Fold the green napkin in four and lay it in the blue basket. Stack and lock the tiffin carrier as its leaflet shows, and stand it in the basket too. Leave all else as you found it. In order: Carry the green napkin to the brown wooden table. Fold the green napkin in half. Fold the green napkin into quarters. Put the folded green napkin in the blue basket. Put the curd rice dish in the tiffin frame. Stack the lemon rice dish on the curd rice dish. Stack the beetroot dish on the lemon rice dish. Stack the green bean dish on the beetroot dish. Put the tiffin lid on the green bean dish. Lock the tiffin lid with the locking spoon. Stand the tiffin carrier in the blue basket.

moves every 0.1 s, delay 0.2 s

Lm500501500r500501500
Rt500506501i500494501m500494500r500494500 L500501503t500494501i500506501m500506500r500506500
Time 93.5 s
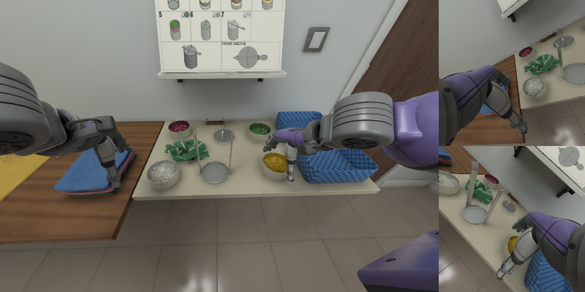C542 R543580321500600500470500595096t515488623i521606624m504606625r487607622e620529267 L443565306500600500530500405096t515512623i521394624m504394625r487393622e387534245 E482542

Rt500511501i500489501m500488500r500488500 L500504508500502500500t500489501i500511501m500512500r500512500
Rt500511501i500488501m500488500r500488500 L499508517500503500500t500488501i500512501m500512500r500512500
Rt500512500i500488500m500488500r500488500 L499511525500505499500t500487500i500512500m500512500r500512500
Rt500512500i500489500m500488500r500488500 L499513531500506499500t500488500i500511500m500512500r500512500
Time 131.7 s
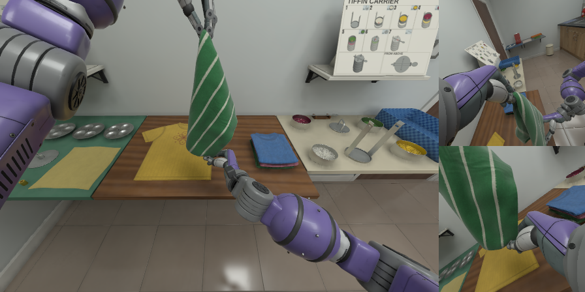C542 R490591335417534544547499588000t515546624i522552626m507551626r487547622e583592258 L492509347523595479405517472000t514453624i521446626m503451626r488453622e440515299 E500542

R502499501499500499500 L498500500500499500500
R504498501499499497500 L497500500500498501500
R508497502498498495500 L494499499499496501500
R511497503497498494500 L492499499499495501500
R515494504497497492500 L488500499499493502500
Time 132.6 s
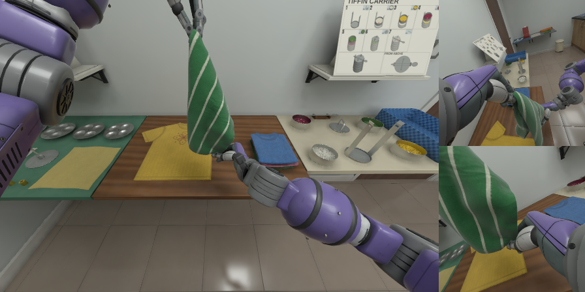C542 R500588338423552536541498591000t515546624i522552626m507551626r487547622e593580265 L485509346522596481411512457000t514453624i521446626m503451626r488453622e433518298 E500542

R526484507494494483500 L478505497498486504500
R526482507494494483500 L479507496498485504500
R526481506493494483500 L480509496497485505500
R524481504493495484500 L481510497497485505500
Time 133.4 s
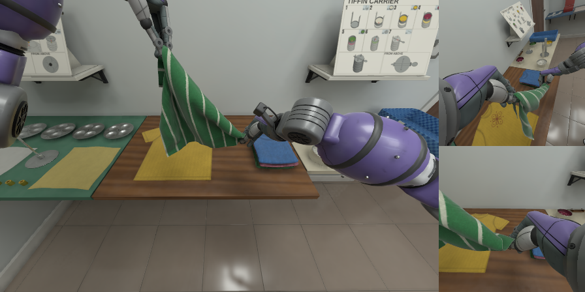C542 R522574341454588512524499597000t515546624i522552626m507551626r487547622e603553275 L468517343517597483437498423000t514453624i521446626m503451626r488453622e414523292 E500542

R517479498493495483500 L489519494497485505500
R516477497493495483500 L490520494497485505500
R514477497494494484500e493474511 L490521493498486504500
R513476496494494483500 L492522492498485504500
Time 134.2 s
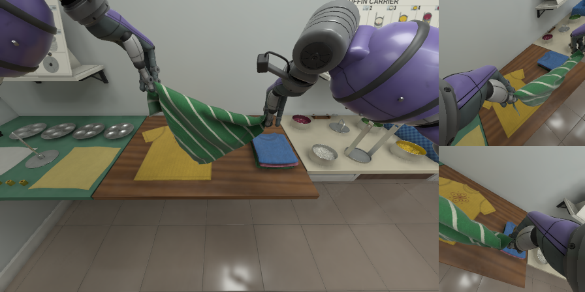C542 R537555337500600490510510599000t516547624i522553626m507552626r487547622e597532285 L460534337511598484477487404000t515452624i522445627m503451626r488453622e403531285 E500542

R505481494495496488500e492471503 L498517494498489503500e493498494
R503486496496497490500e493479503 L500514495499492503500e498501498
R503489498497498492500e496482500 L500511497499494502500
R502493498498498494500e496486500 L500508498499495501500
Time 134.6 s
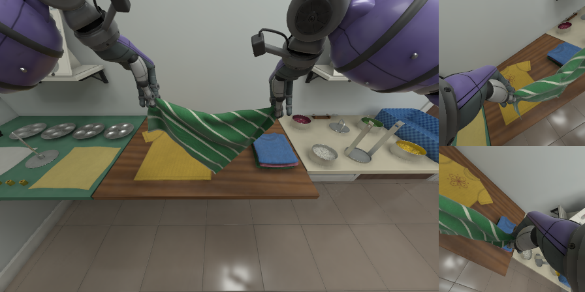C542 R540547335519597484506515599000t516548624i523554627m507552626r487547622e593521286 L459542335509598483493484402000t515452624i522445627m503452626r488453622e400531283 E500542

R501495498e498489499 L500505498499497501500
R501498499500499499500 L500502499500499501500
hold
R500499500
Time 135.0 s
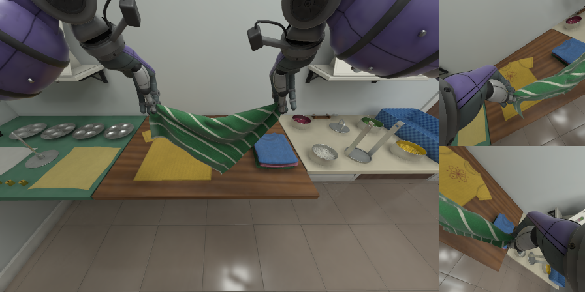C542 R541544334525595482505517598000t516548624i522554627m507552626r487547622e592516286 L459544334508598482498483402000t515452624i522445627m503452626r488453622e400531282 E500542

hold
hold
hold
hold
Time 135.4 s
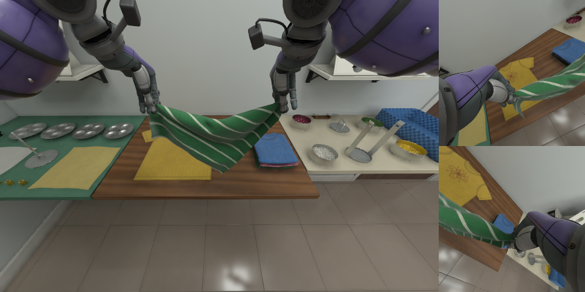C542 R541544334525595483505517598000t516548624i522554627m507552626r487547622e592516286 L459544334508598483498483402000t515452624i522445627m503452626r488453622e400531282 E500542

hold
hold
hold
L500500500500499500500
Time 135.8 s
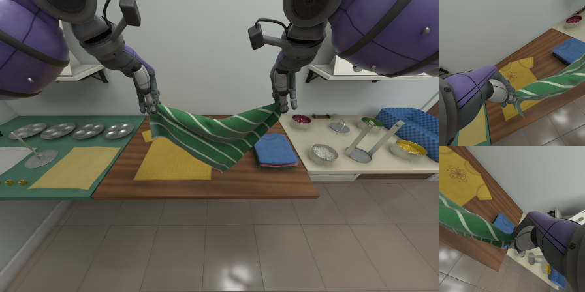C542 R541544334525595483505517598000t516548624i522554627m507552626r487547622e592516286 L459544334508598483498483402000t515452624i522445627m503452626r488453622e400531282 E500542

hold
L500501499
R499501496 L500505496
R498503490499500500500e503495497 L499510491499499500500
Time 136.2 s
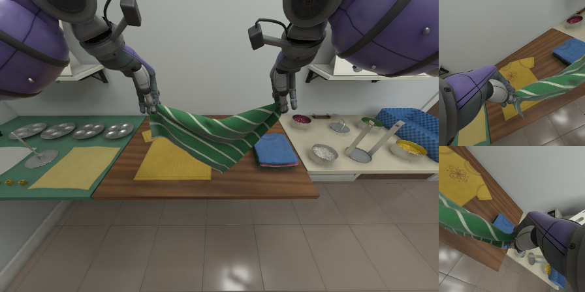C542 R541544334525595483505517598000t516548624i522554627m507552626r487547622e592516286 L459544334508598483498483401000t515452624i522445627m503452626r488453622e400531282 E500542

R497504484499500501500e506491493 L498515485
R497505479499501502500e508490491 L497521480499500500500
R495508474498501503500e510489489 L497528475498500500500
R494510471498500503500e510488488 L496534473
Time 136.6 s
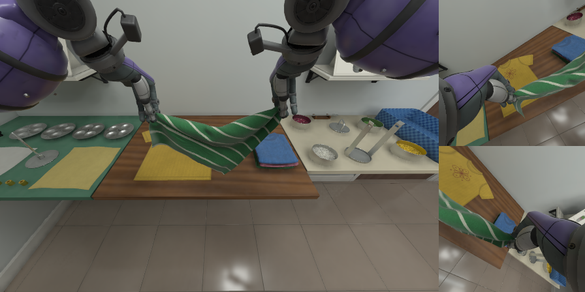C542 R540546328524595482505518598000t516548624i522554627m507552626r487547622e595513283 L458551328508598482499482402000t515452624i522445627m503452626r488453622e396534279 E500542

R493510474499500504500e508491490 L496536476498500500500
R493511478499501504500e506500495 L497538479
R492513485499500505500 L497541485
R491515491499500505500 L497544490
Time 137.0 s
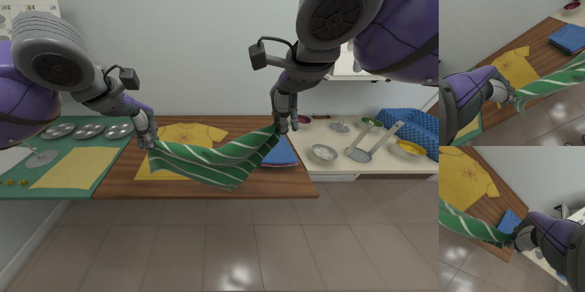C542 R537551317518596480504519598000t516548624i522554627m507552626r487547622e598510279 L457566318508598480499480402000t515452624i522445627m503452626r488453622e390541270 E500542

R489514495500500505500 L497544494500500499500
R489514498500500504500 L498543497
R488514499500500505500 L499544498
R489514500501500505500 L499543498
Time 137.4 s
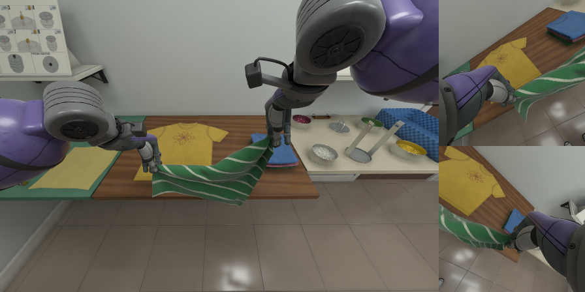C542 R532557314512597480503520598000t515548624i522554627m507552626r487547622e599514280 L456585314509597479498479402000t515452624i522445627m503452626r488453622e386548263 E500542

R488514500502500505500 L500544498501500499500
R487516499502500505500 L501545499e500513492
R486517499502499505500 L501545499502500500500e501513494
R487519501503499506500 L502544499
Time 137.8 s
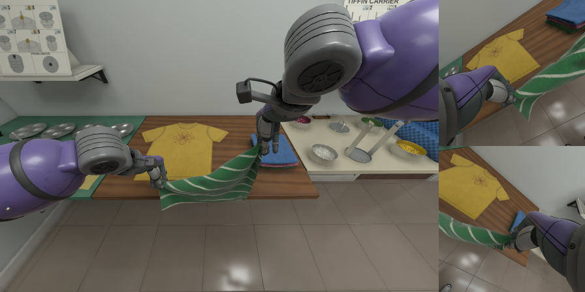C542 R526563314505598482502518598000t515548624i522553626m507552626r487547622e598518282 L456604314510597480498480402000t515452624i522445627m503452626r488453622e386554259 E500542

R491521508504500507500 L501539500502499499500
R496521518506501507500 L500531501502499499500
R498518529506501506500 L500521502502500500500
R499513537506500504500 L501511505502500500500
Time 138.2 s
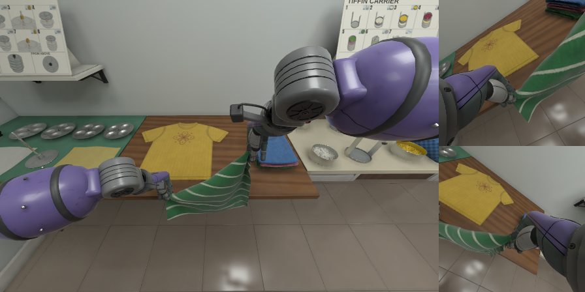C542 R522572317496599487500513599000t515547624i522553626m507552626r487547622e598524283 L456621314511598482498482402000t515452624i522445627m503452626r488453622e387560257 E500542

R499510542506500503500 L502505506
R498510543506500502500 L502504506501499500500
R498511543506501502500 L502502507502499500500
R498513541506501501500 L502502507502500500500
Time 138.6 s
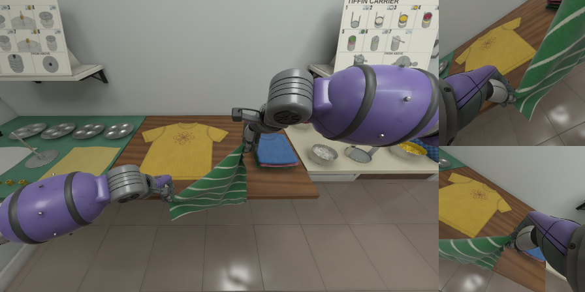C542 R521577335491599495500505600000t515547624i522553626m507552626r487547622e597530284 L457624316511598484499484401000t515452624i522445627m503452626r488453622e388562257 E500542

R500517540507501501500e490510507 L501501508503500500500
R500521538508500500500e489511507 L500501509
R501524536508500500500e490514506 L499501511503499500500
R501527535508501500500e489517506 L498501512503499500500
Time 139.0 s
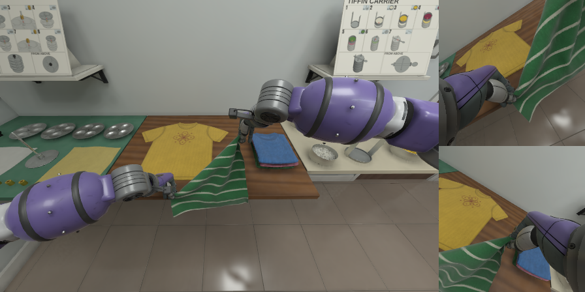C542 R521584352490599504501496600000t515547624i522553626m507552626r487547622e592534288 L457625320511599488499488401000t515452624i522445627m503452626r488453622e389563258 E500542

R501530533508501500500e487519506 L498501511503500500500
R501530531507501501500e487519505 L499500511503500500500
R500532529507501501500 L499501510503500500500
R500533527506501500500 L500501510
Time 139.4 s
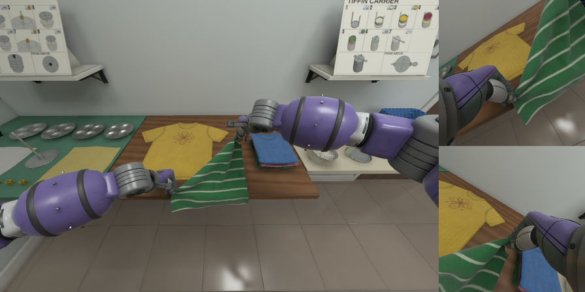C542 R521597367490598515502486599000t515547624i522553626m507552626r487547622e586542291 L457625325511599492499492400000t515452624i522445627m503452626r488453622e390564259 E500542

R500533524506501500500 L500501509502499500500
R500529519505500500500 L500501507502499500500
R499524515504500500500 L501502505502500500500
R499519512503501500500 L501501505
